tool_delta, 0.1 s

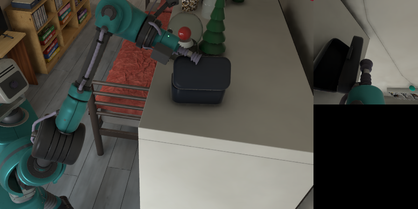R 94 317 475, 90 34 -28, 20 -89 -42, 40. Camera 1901, 2 68 73, 100 -3 0

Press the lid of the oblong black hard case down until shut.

R512487499502499500500
